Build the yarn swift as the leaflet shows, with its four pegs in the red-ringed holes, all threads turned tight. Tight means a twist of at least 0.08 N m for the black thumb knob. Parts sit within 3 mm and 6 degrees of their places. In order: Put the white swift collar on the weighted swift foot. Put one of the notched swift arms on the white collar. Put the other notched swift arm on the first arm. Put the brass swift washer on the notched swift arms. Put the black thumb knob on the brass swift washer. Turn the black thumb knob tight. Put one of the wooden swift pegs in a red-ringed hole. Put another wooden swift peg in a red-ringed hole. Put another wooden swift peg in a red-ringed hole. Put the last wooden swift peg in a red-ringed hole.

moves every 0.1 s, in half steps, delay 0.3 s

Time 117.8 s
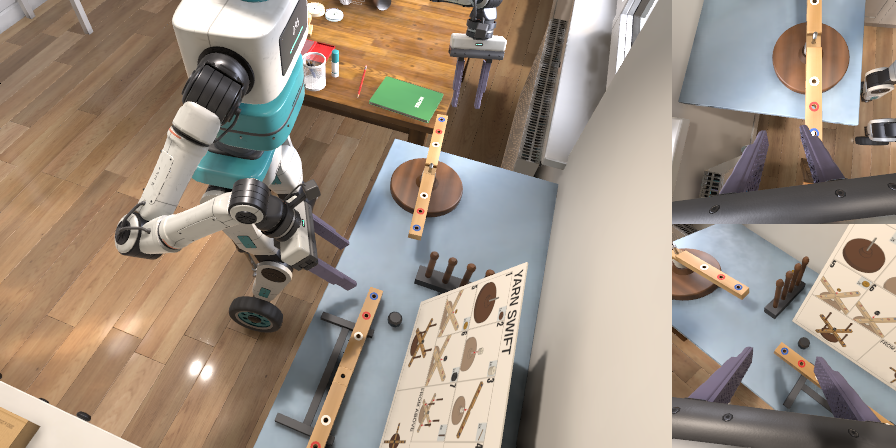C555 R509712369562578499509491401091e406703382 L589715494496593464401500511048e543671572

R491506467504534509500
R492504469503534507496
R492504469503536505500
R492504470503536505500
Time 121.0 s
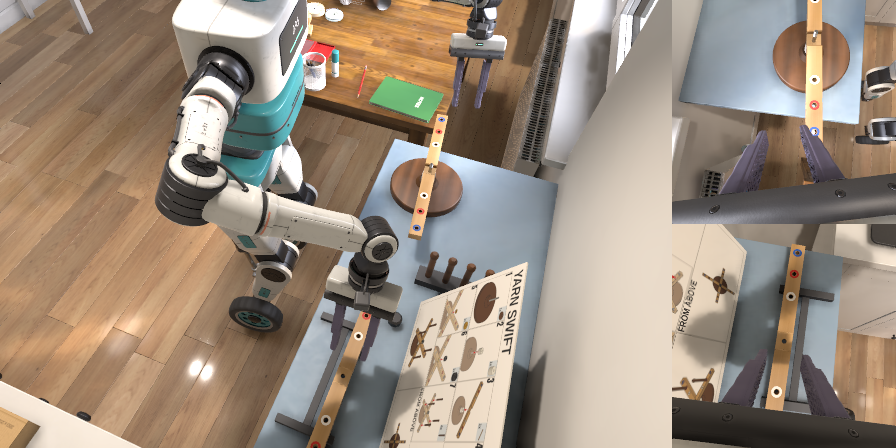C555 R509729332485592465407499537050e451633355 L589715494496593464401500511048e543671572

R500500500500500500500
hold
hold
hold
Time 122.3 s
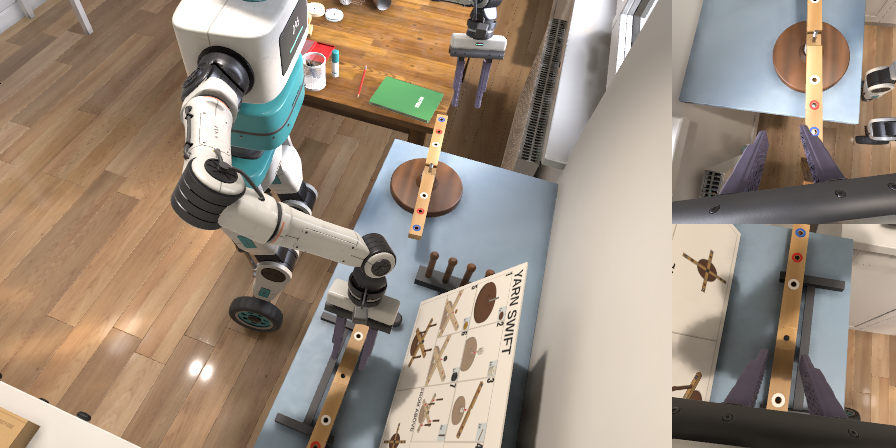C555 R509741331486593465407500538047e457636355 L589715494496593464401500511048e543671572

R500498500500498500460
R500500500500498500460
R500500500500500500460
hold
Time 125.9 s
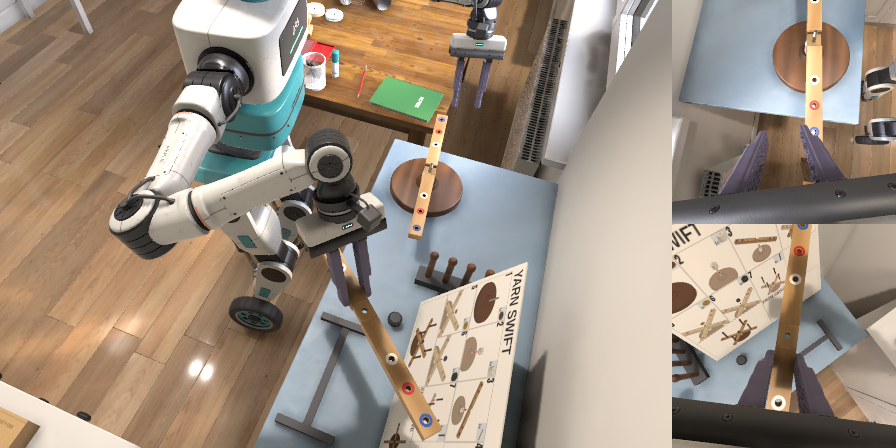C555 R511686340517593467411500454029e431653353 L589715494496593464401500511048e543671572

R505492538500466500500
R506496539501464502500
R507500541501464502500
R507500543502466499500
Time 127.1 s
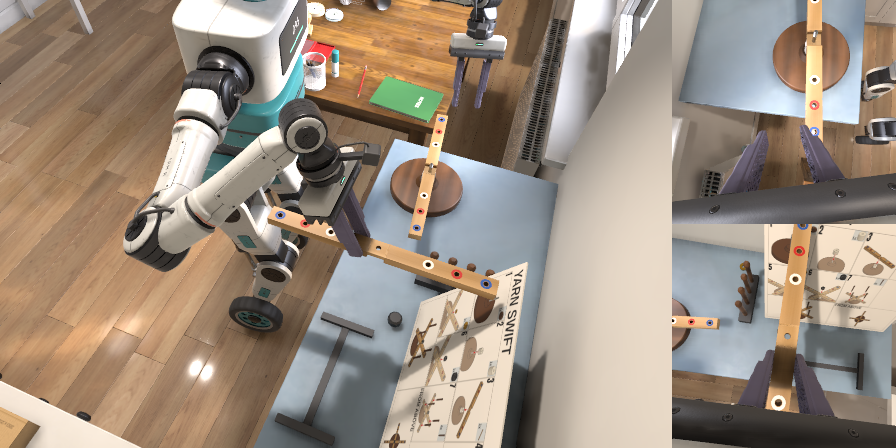C555 R514683363534593486463500407029e432663353 L589715494496593464401500511048e543671572

hold
R501498502499498498500e512518501
R504502518500488500500e521522501
R507506539500474500500
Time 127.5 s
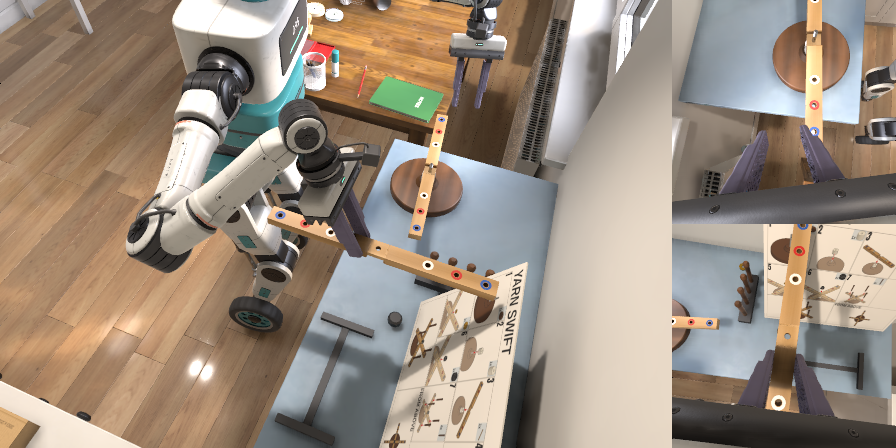C555 R514683363534593486463500407029e432664353 L589715494496593464401500511048e543671572

R508510549500464500500
R508512554500464500500
R513512558500464500500
R515514564501464497500
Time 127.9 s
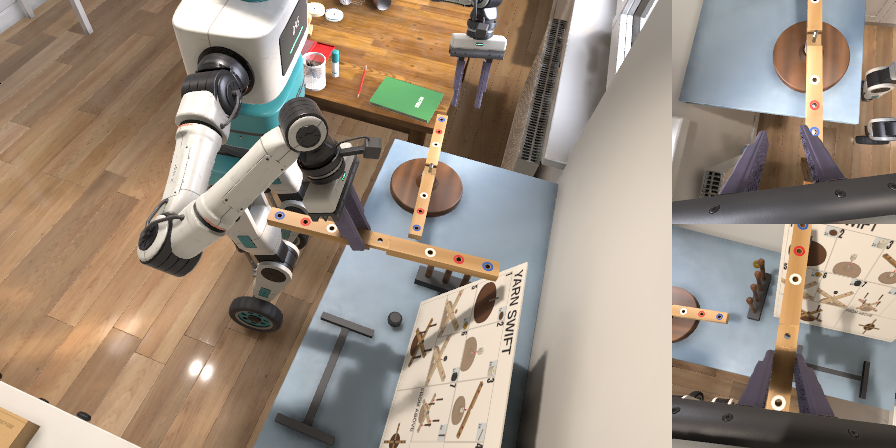C555 R515684369536593491476500403029e435668353 L590715494496593464401500511048e543671572

R518516574501466497500e507482497
R519522582502468499500e518478496
R522522587502474499500e561518502
R528524595502482499500
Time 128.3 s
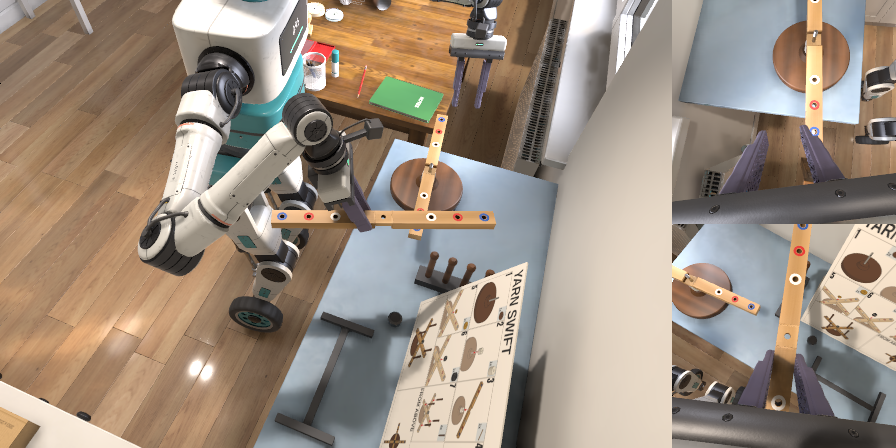C555 R517687382537593501503500400029e436667353 L589715494496593464401500511048e543671572

R531524596
R532522595502502499500
R533520593502512499500
R535520592502522499500
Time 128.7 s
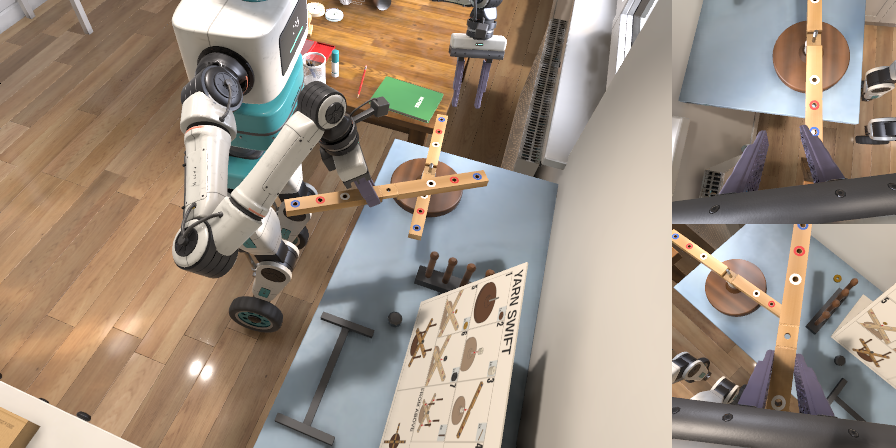C555 R522693402536593507520500402029e449670354 L589715494496593464401500511048e543671572

R539518590502528499500e618510561
R542516588502532499500e609484561
R544514587502534499500e599464563
R548510586502534499500e592458571
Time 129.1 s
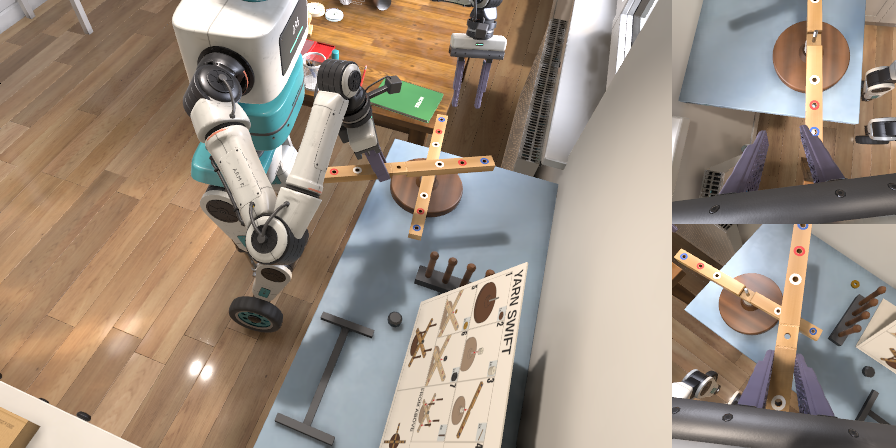C555 R530698423537593503508500400029e476678363 L589715494496593464401500511048e543671572

R555508582502530499500e580452570
R563510576502526499500e565440562
R565526557502520499500e542440542
R563548534504512498500e520458524
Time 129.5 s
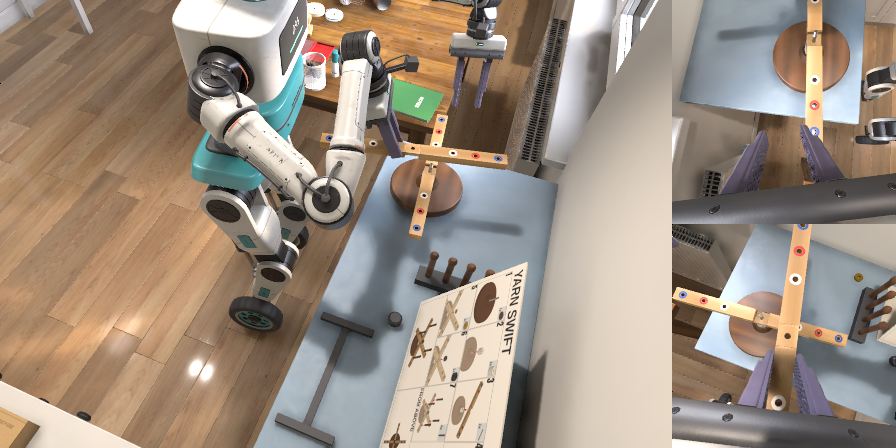C555 R540701442536593493482499402029e500672379 L589715494496593464401501511048e543671572

R546562513504502498500e503476501
R523568502504496498500e493502490
R507562497502496499500
R501546497502496499500
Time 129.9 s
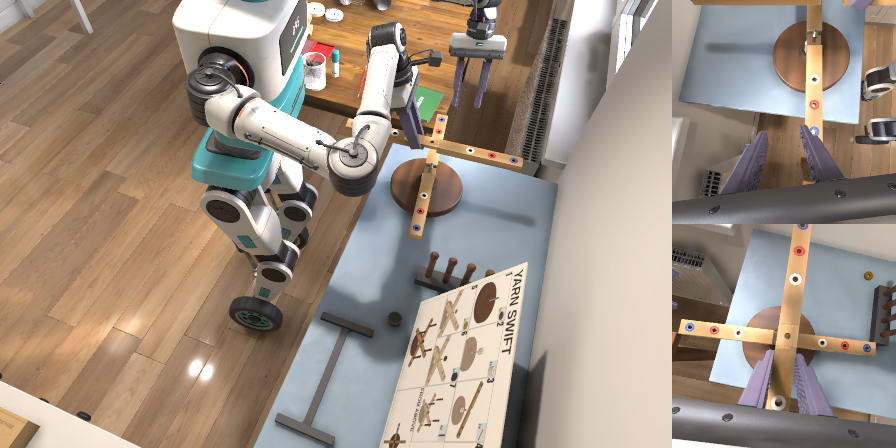C555 R554709453535593488469499405029e510661390 L590715494496593464401500511048e543671572

R499524498
hold
R500500500
hold
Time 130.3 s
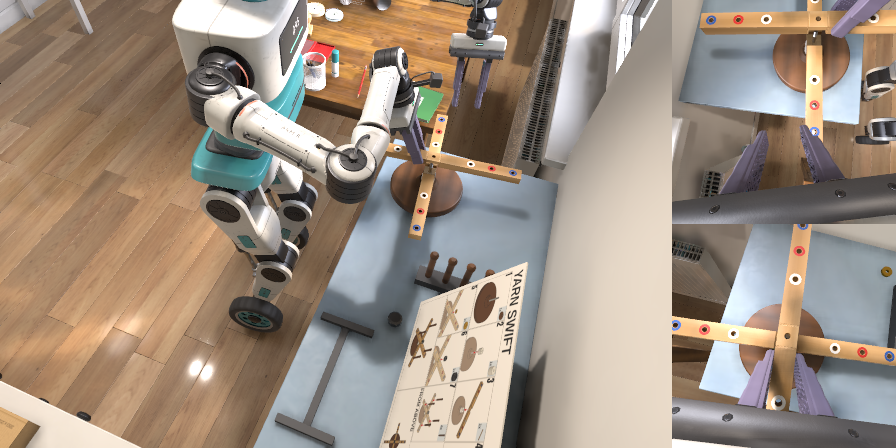C555 R555720453536593490472500404029e509663388 L590715494496593464401500511048e543671572

hold
R501500502
R502500504
R502504504
R500508500
R500510500
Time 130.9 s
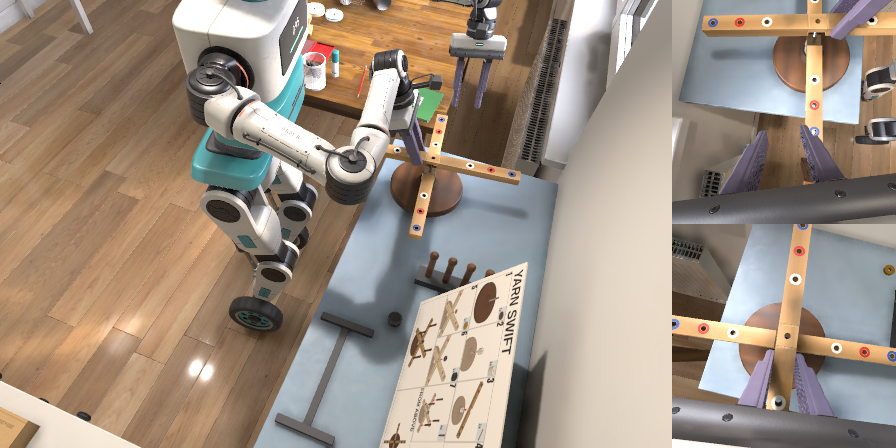C555 R555721453536593490472500404029e509664388 L589715494496593464401500511048e543671572

R500510500
R500508500
R500508500
R500510500
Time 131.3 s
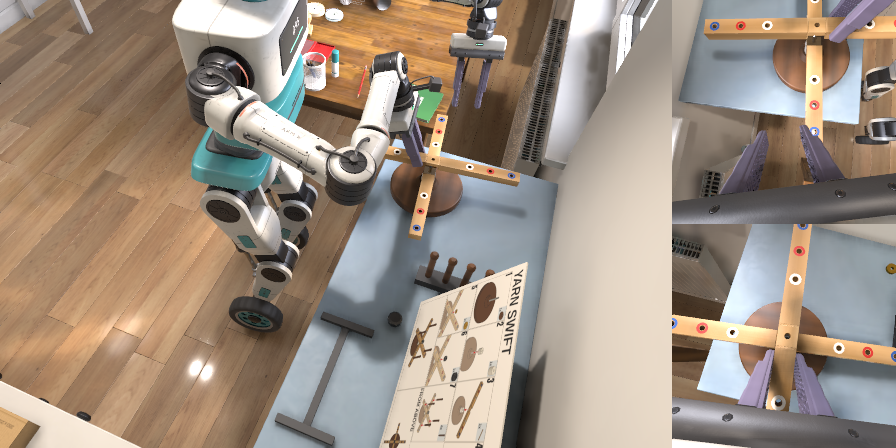C555 R556723453536593490472500404029e509665388 L589715494496593464401500511048e543671572

R500510500
R500508500
R500508500
R500510500
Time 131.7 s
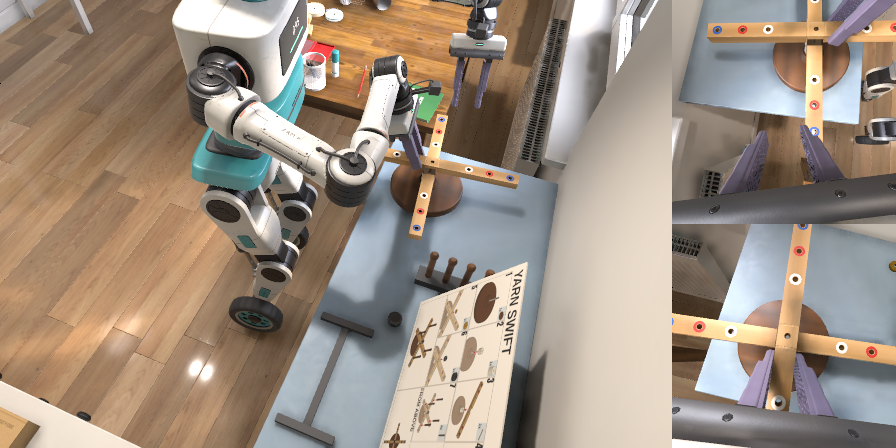C555 R556725453536593490472500404029e509666388 L589715494496593464401500511048e543671572

R500510500
R500510500
R498512501
R498516501
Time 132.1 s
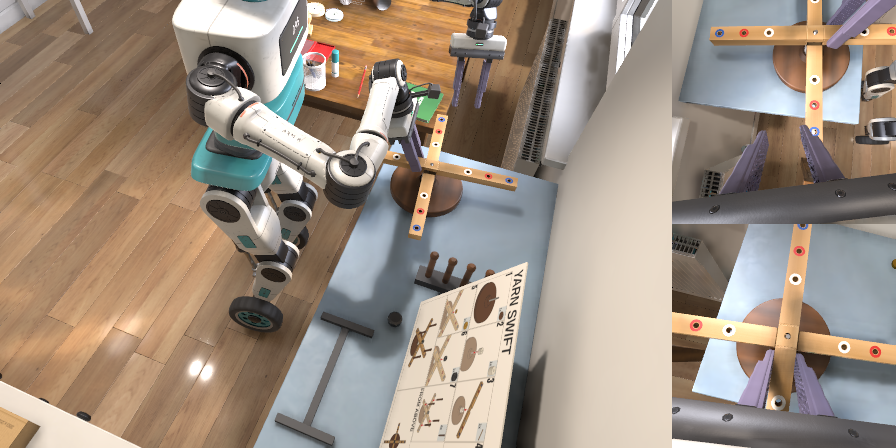C555 R556727453536593490472500404029e508667388 L589715494496593464401500511048e543671572

R498520501500500504500
R500500500500500504500
hold
hold
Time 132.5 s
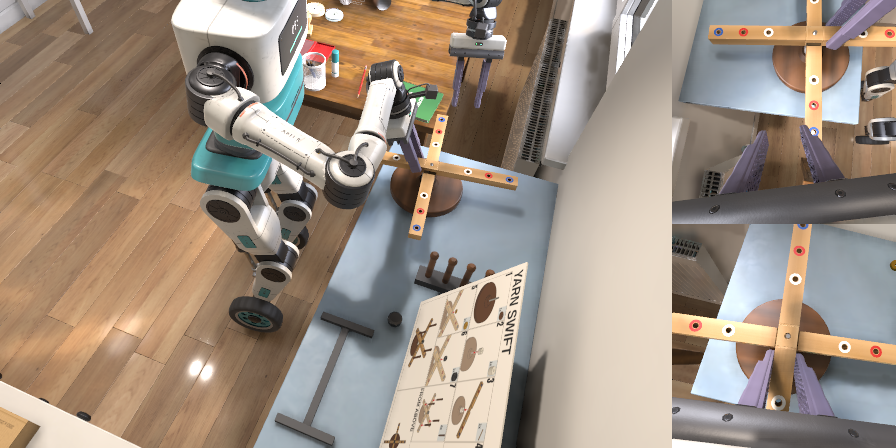C555 R556728453538592489472500404029e508668388 L589715494497593464401501511048e543671572

R500498500501500497500
hold
hold
R500498500500500504500
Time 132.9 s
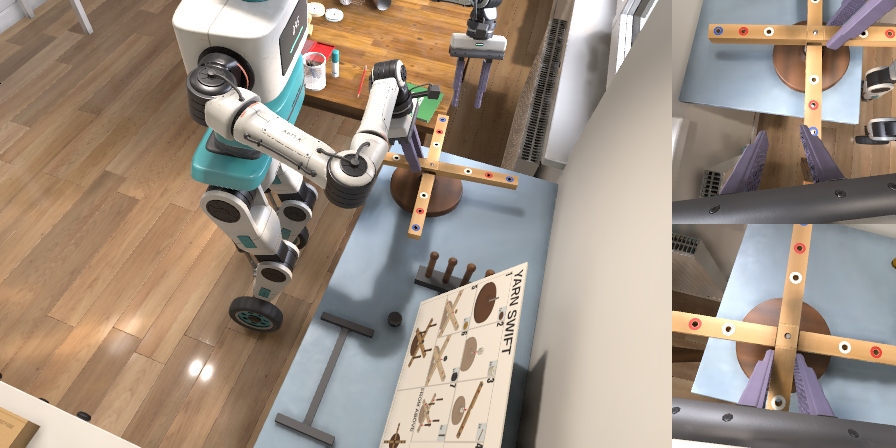C555 R556728453536593489472500404029e509667389 L589715494496593464401500511048e543671572

R500494500502502508500
R500492500502502508500
hold
R500500500500500500500
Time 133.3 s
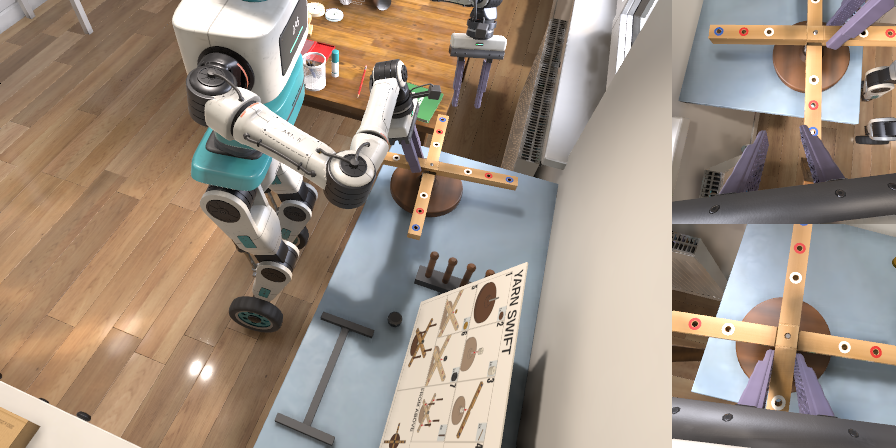C555 R556728453534593490472500404029e508667389 L589715494496593464401500511048e543671572

R501504502
R500508500
R500510500
R500512500
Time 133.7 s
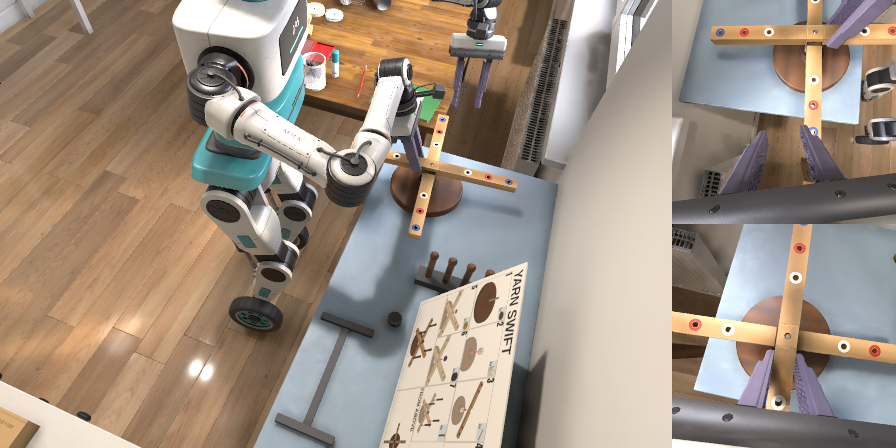C555 R556727453532594490471500404029e509667389 L589715494496593464401500511048e543671572

R500516500
R502500499500500500500
R500500500501500502500
hold
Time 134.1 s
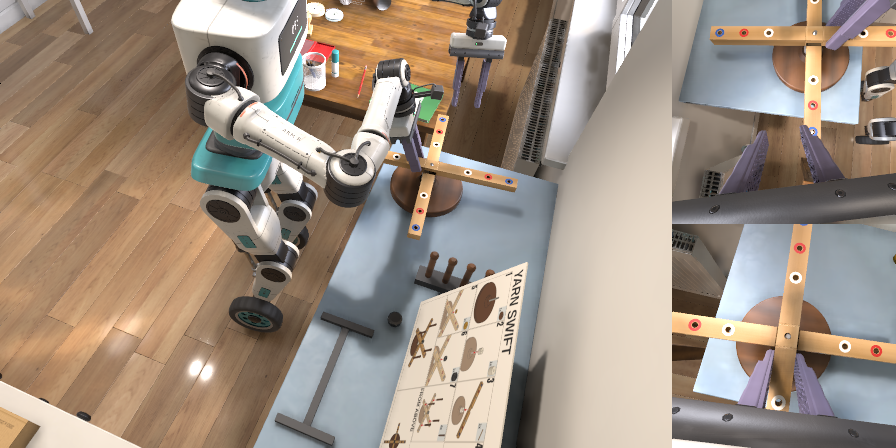C555 R556728453533594490471500404029e509667389 L589715494497593464401501511048e543671572

hold
hold
hold
R500500500501500502500
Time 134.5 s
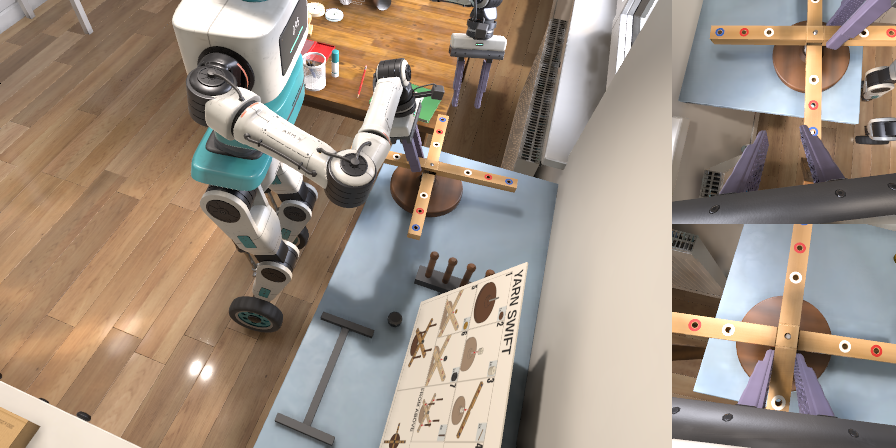C555 R556728453533594490471500404029e509667389 L589715494496593464401500511048e543671572

R500498500501498502500
R499496498
hold
R500498500
R500502500
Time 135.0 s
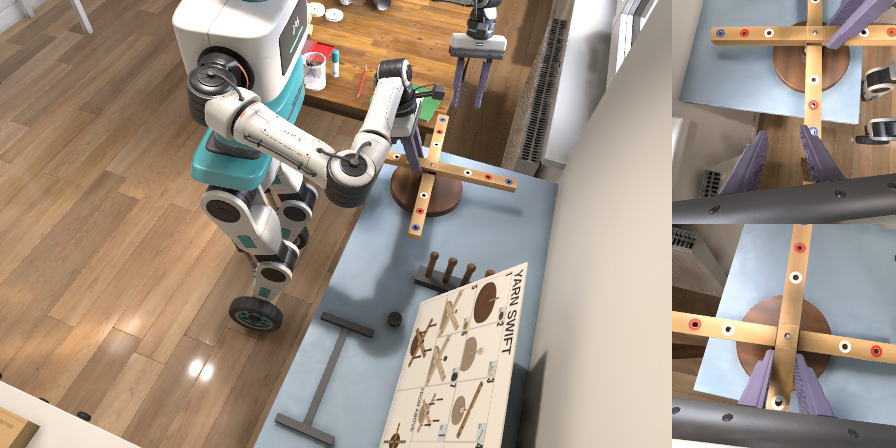C555 R556727453532594491471500404029e509667389 L590715494496593464401500511048e543671572

R500508500
R500510500
R500508500
R500508500
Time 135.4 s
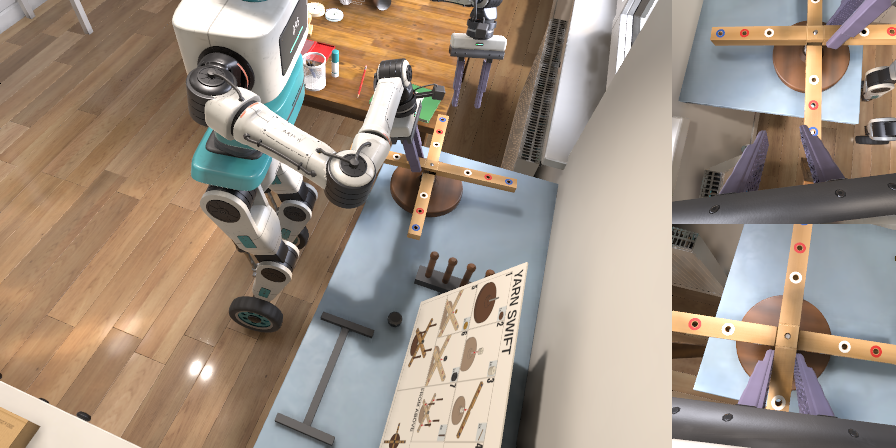C555 R556728453532594491471500404029e509667389 L589715494496593464401500511048e543671572

R500508500
R500508500
R500508500
R500506500
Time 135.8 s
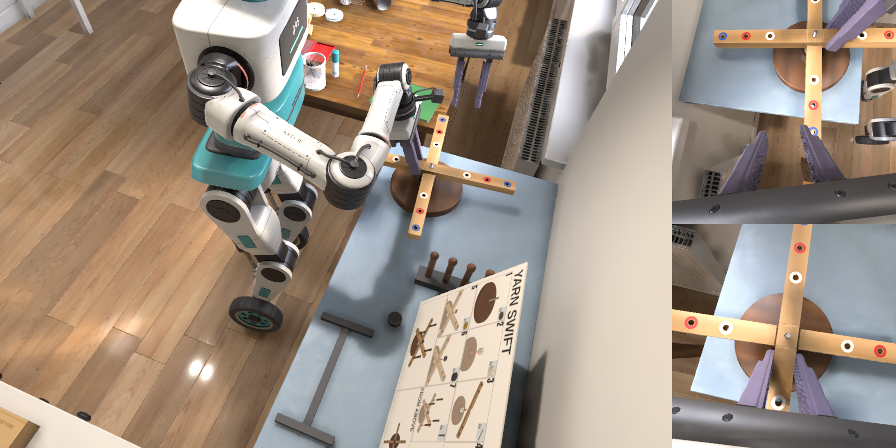C555 R555730453532594491471500404029e508668389 L589715494496593464401500511048e543671572

hold
hold
R500500500500500500519
hold
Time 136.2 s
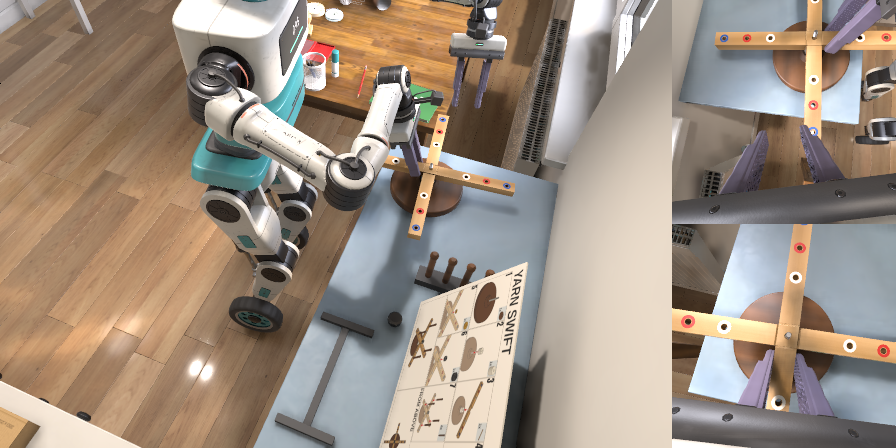C555 R556731453532594491471500404029e508669389 L589715494496593464401500511048e543671572

hold
hold
hold
hold
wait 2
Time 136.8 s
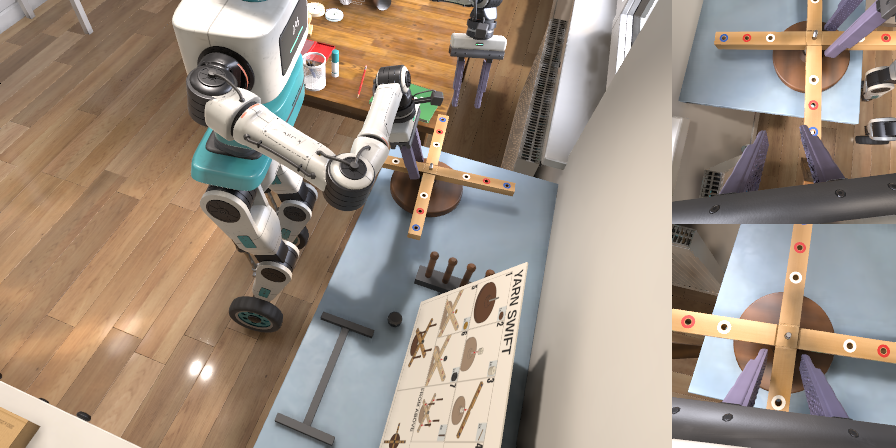C555 R556731453532594491471500404048e508669389 L589715494496593464401500511048e543671572

R500480500
R501458497
R506446488
R513442472
R528446447500506500500
R540456427500512500500
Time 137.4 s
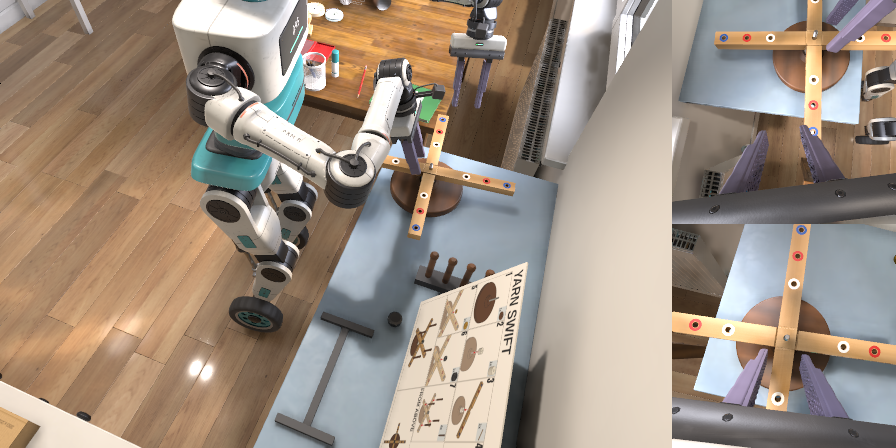C555 R556725453532594491471500404048e508667389 L589715494496593464401500511048e543671572

R551472416499516498500
R557486411497518499497
R561498411496520497500
R563508414497522495500
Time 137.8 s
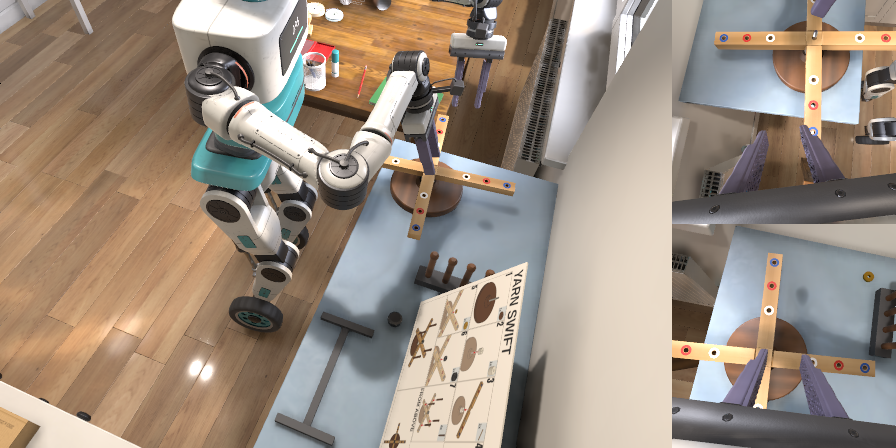C555 R563714440532594489466501406048e506661383 L589715494496593464401500511048e543671572

R561518415497522495500
R562524417497520493500
R563528419495516494500
R563530419495514494500
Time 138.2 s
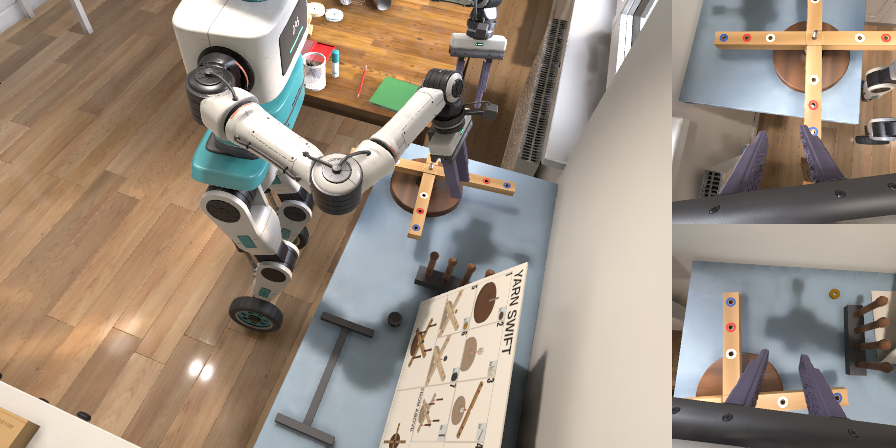C555 R577715421531593483451500413045e503660380 L589715494496593464401500511048e543671572

R561534420495514494500
R556534418494512492500
R550532414494510492500
R543532410497508493500
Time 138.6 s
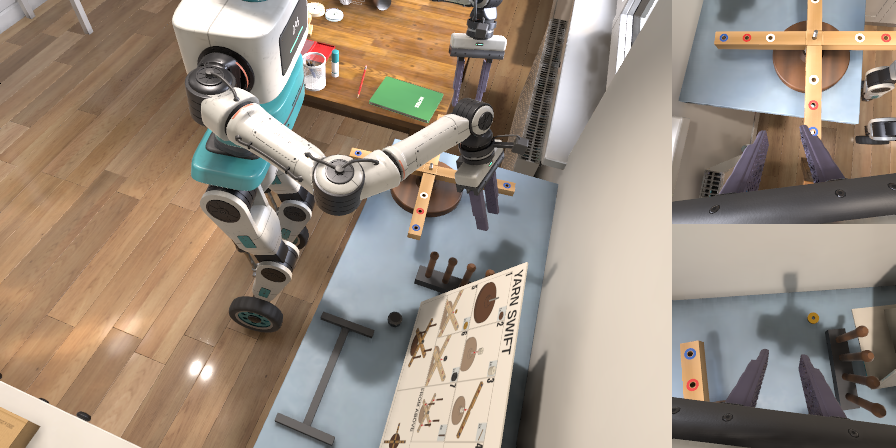C555 R591721402532592476440500420045e504662381 L589715494496593464401500511048e543671572

R533532416497508495500
R519530429496506495500
R510530455496504495500
R503530479
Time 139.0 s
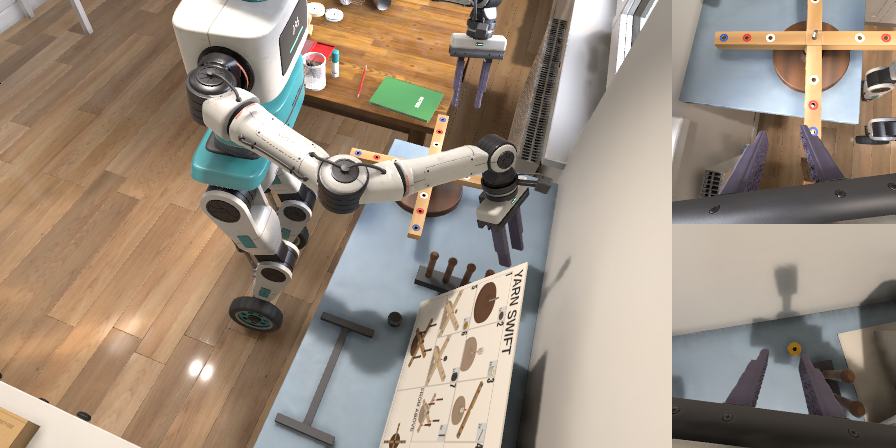C555 R601728383533590471434500425045e506665384 L589715494496593464401501511048e543671572

R501520493
hold
hold
R501500502500502500500
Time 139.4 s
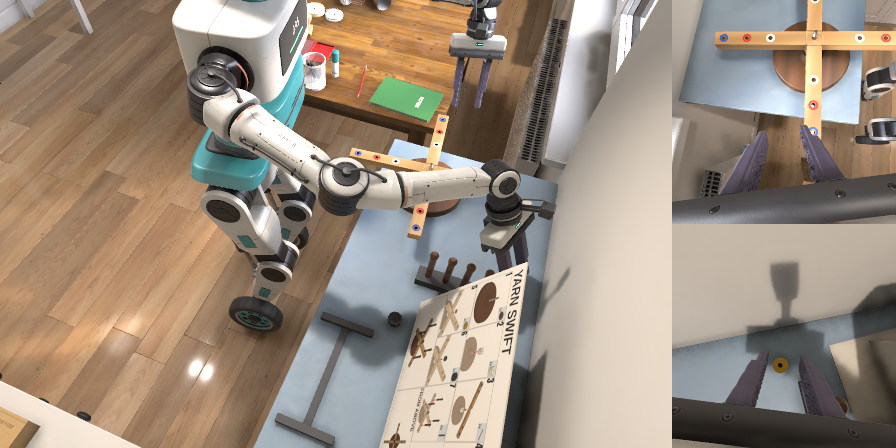C555 R603735374534589468432500427045e506668385 L589715494496593464401500511048e543671572

hold
R500500500500500500500
R500502500
R503518501
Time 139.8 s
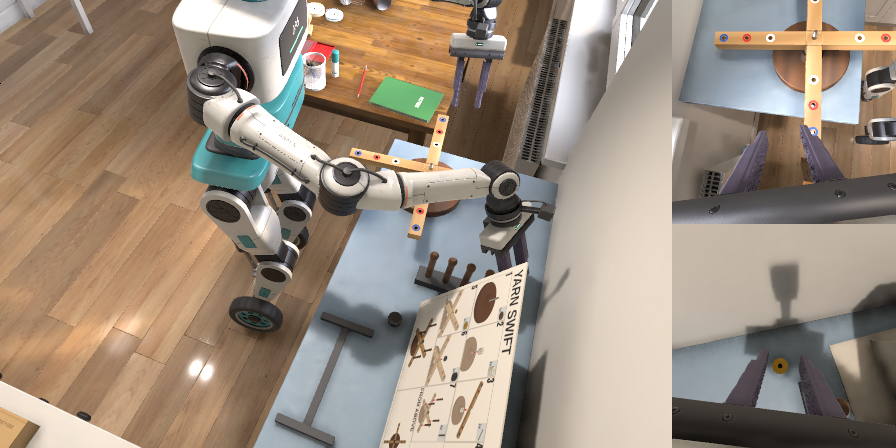C555 R603735374534588468432500427045e506668385 L589715494496593464401500511048e543671572

R504534500
R504542500
R502540499
R502534499
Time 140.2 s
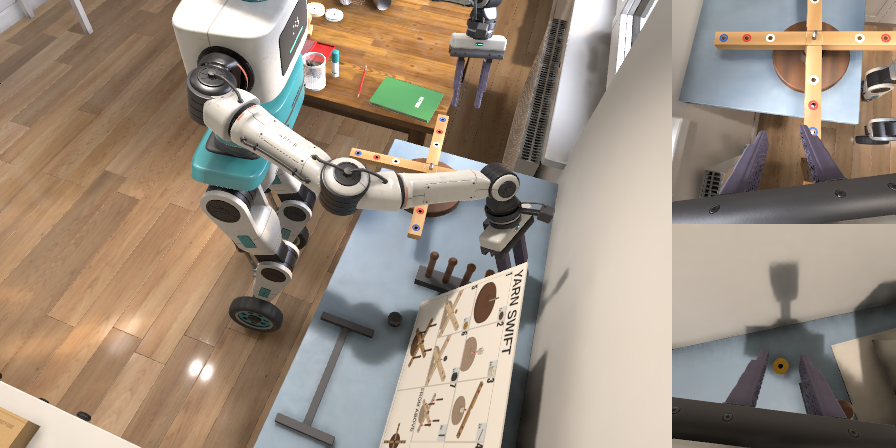C555 R603737374534588468432500427045e506669386 L589715494496593464401500511048e543671572

R500528500
R501514502
hold
R500500500
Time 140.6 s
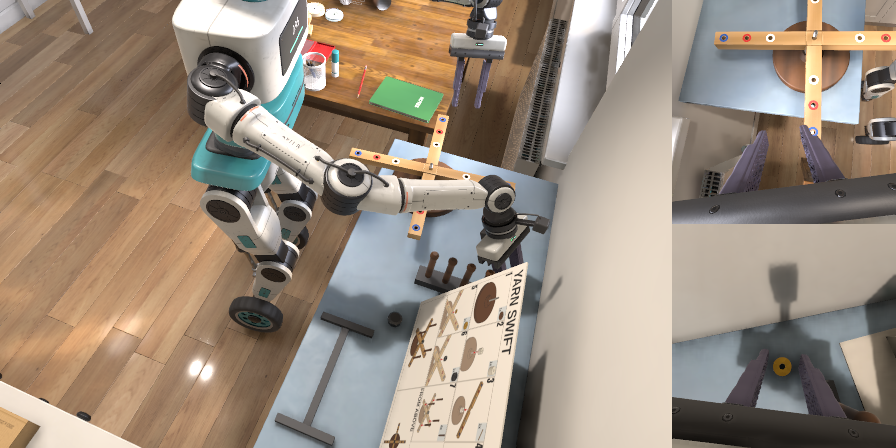C555 R604746374534588468432500427045e507672389 L589715494496593464401500511048e543671572

R500500500500500500460
R500500500500500500460
R500500500500500500460
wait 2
R500500500500500500469
hold
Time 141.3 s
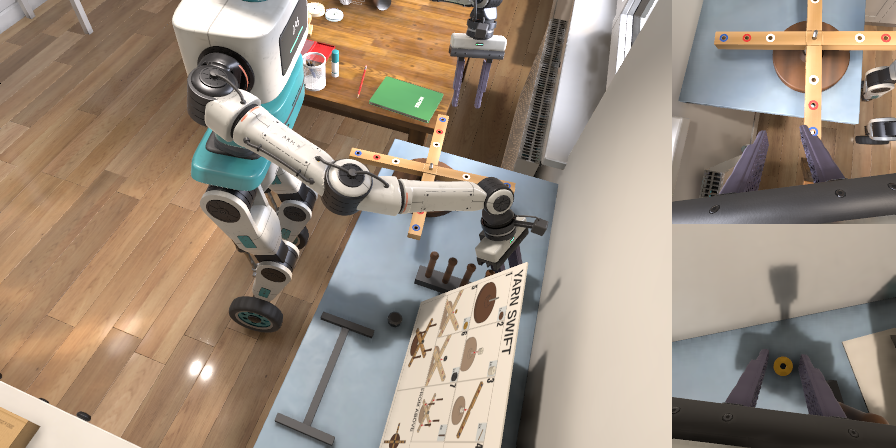C555 R604747374534588468432500427045e507673389 L589715494496593464401500511048e543671572

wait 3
R500480500
R499458503
R495440509500496500500
R491432518500492500500
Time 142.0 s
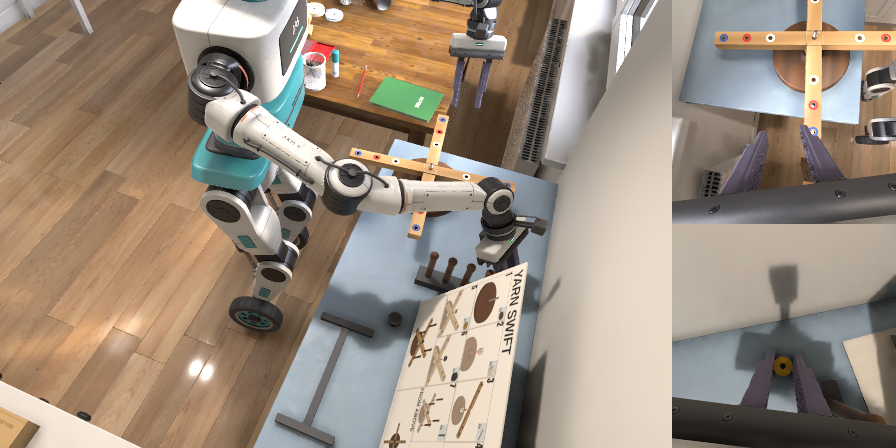C555 R604747374534588468432500427026e507673389 L589715494496593464401500511048e543671572

R485426534500490500500
R476426552500488500500
R469432564501488502500
R464442573501486502500e489472481
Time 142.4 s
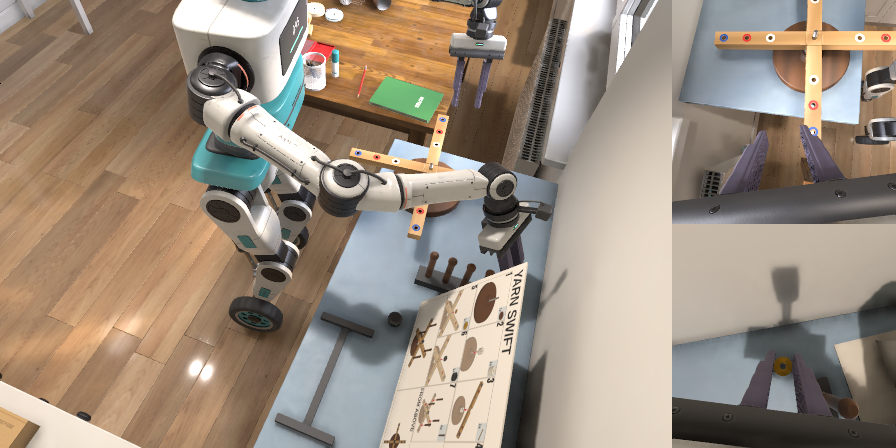C555 R603735376536588469434500425026e505668384 L589715494496593464401500511048e543671572

R463452580501484502500e488474484
R462458583501484502500
R460464583501484502500
R459466586501484502500
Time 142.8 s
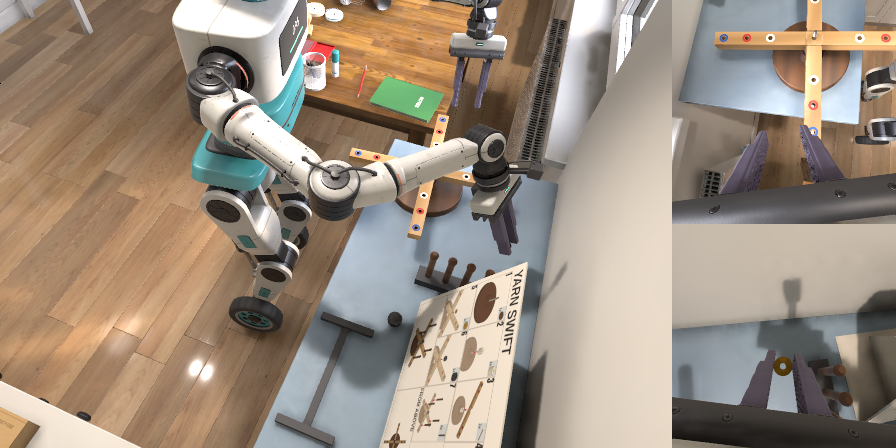C555 R596720389539588472442500419026e501662378 L589715494496593464401500511048e543671572

R457470587501484502500
R458472589500484500500
R458478589500484500500
R457482590501484502500
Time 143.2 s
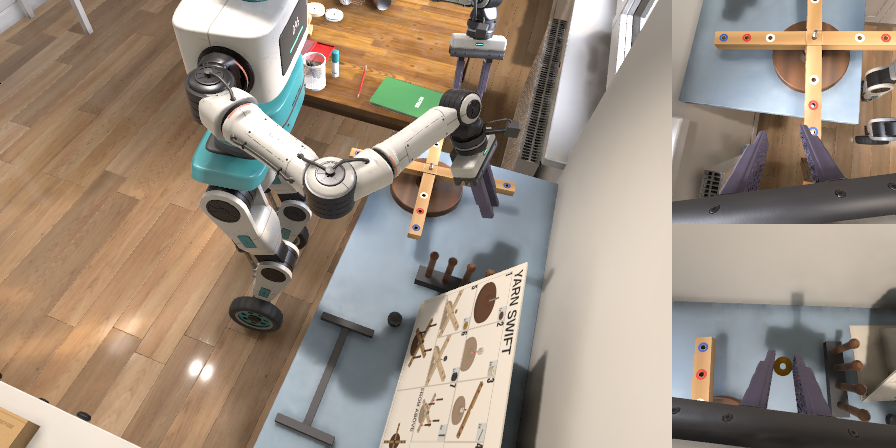C555 R587711408541588477452500412026e500658377 L589715494496593464401500511048e543671572

R457488590501484502500
R457498590501486502500
R459516586500486500500
R462534578500488500500
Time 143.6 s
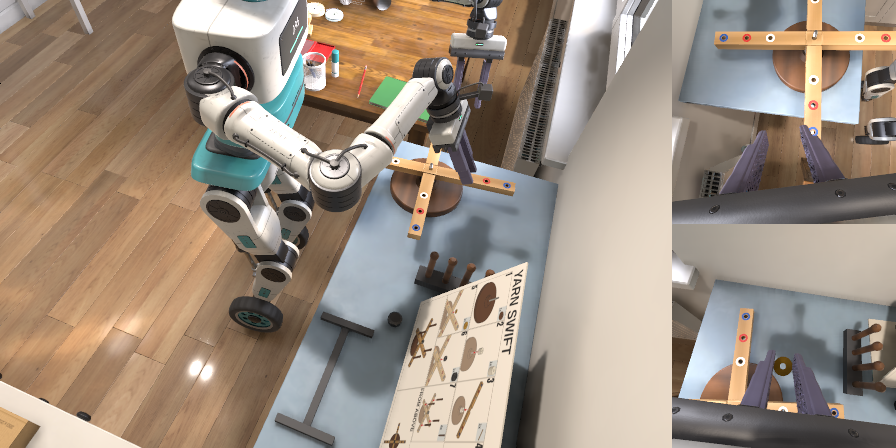C555 R577706427544588483464500407026e503657379 L589715494496593464401500511048e543671572

R473552555501490502500
R484560532501492502500e504524509
R494554514
R498538505502498499500
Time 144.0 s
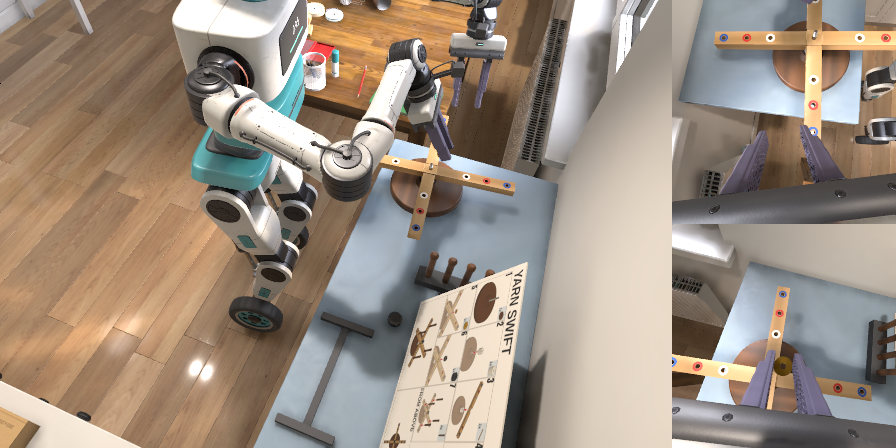C555 R568709446546588487473499404026e508658386 L589715494496593464401500511048e543671572

R500518500
R500506500
R500500500
hold
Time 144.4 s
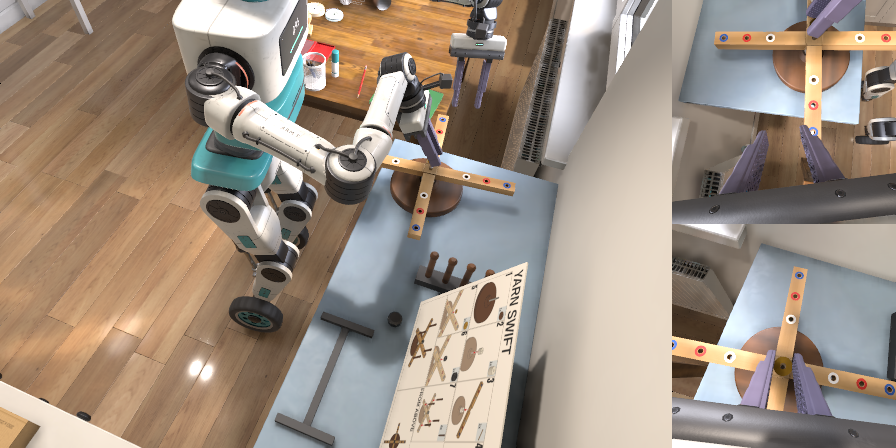C555 R566720450546588489477500403026e508663388 L589715494496593464401500511048e543671572

hold
R500500500
R499502498
R499506498
R500510500
R500510500
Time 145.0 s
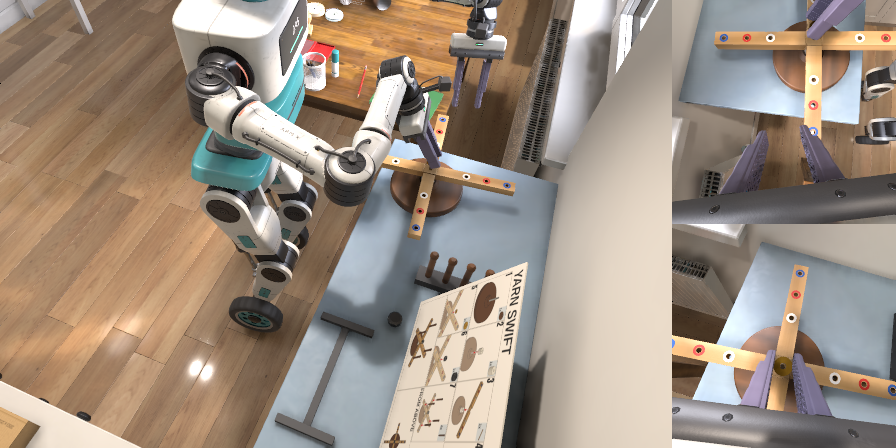C555 R566721450546588489477500403026e508664387 L589715494496593464401500511048e543671572

R500510500
R500510500
R500510500
R500510500
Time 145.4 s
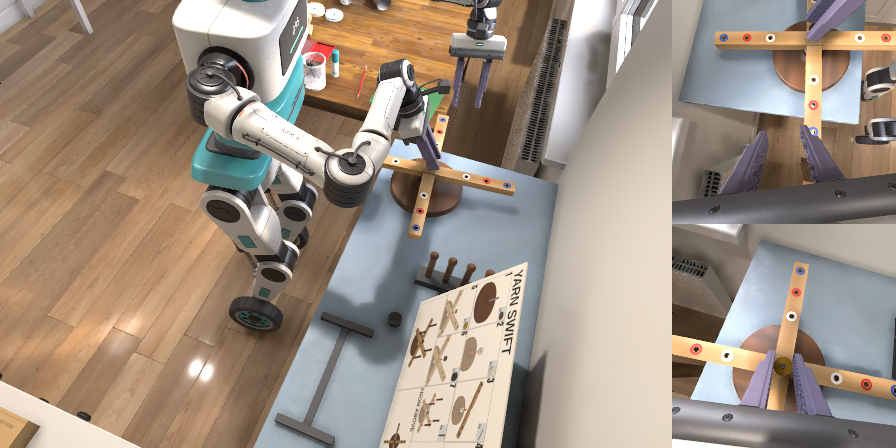C555 R566723450546588489477500403026e508665387 L589715494496593464401500511048e543671572

R500510500
R500510500
R500510500
hold
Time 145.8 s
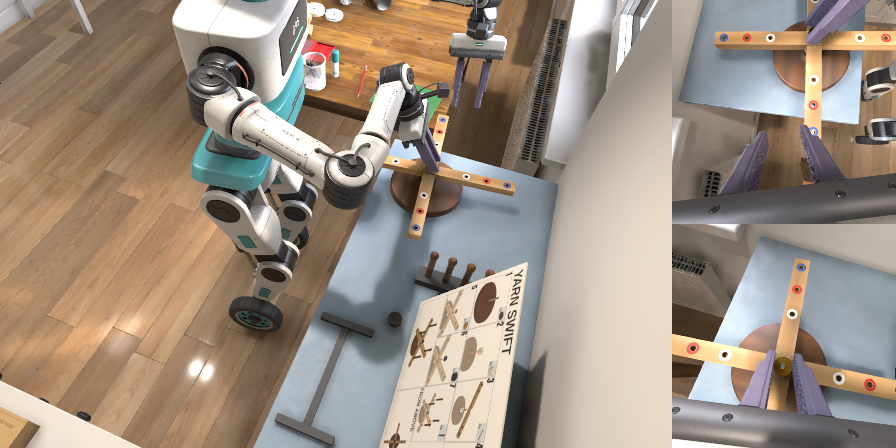C555 R566725450546588489477500403026e508666387 L589715494496593464401500511048e543671572

hold
hold
R500500500500500500518
hold
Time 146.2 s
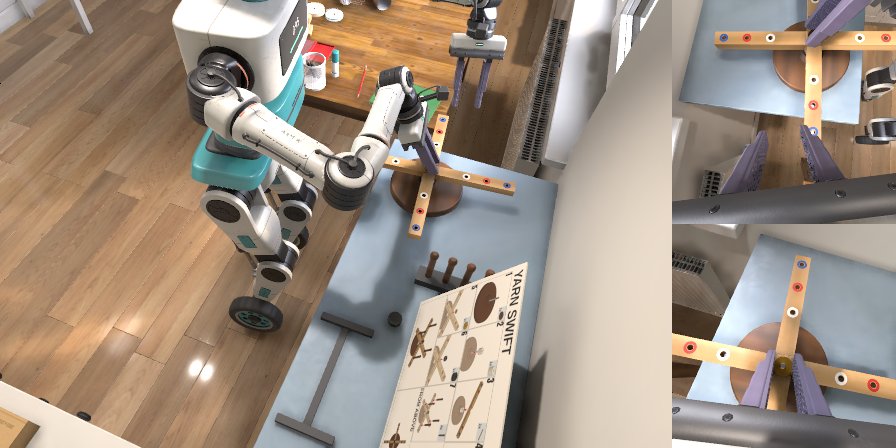C555 R566727450546588489477500403026e508667387 L589715494496593464401500511048e543671572

hold
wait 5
R500480500
R500460500
R497446495501498502500
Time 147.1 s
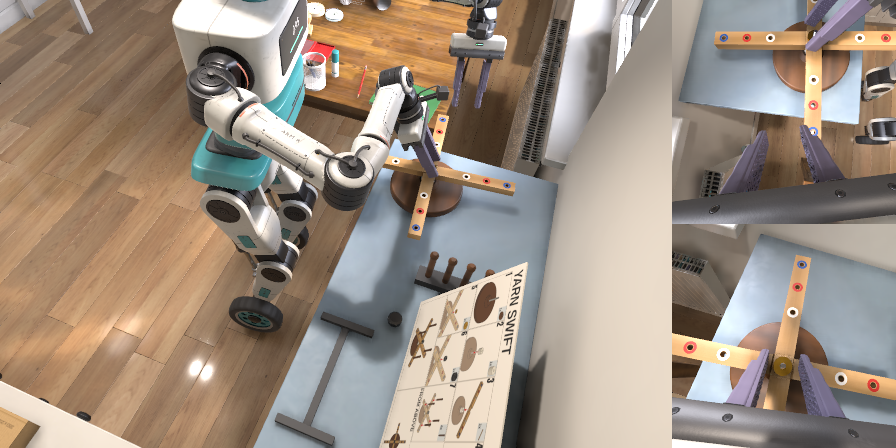C555 R566727450546588489477500403044e508667387 L589715494496593464401500511048e543671572

R494438487500498504500
R489434463501498506500
R480436441503496510503
R473452422503496512500
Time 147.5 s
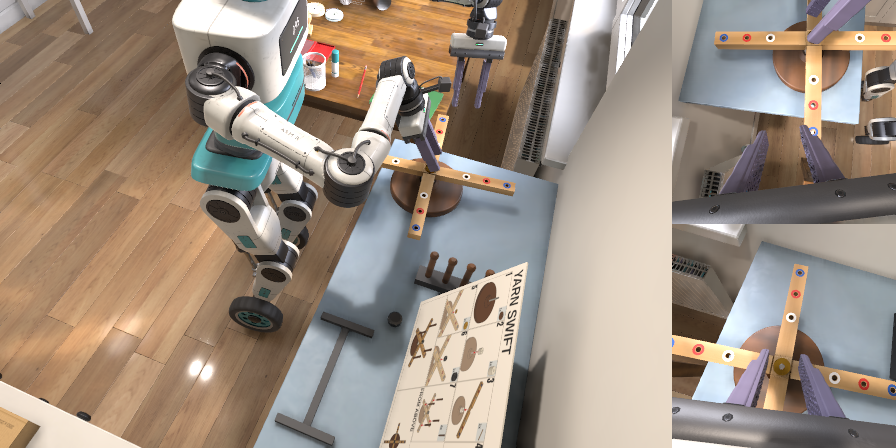C555 R565719450545589490478500403044e508663386 L589715494496593464401500511048e543671572

R471470412502496513500
R470484406502496513500
R469492404502496513500e430490443
R468500405502496514500
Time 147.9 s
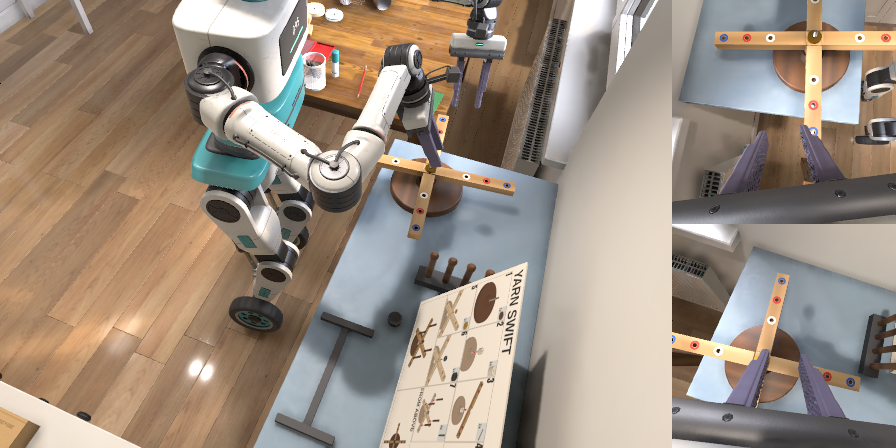C555 R562706438540591492480500402045e501657377 L589715494496593464401500511048e543671572

R469504404502496514500
R469508404501496515500
R468512405501496515500
R468516405502494514500
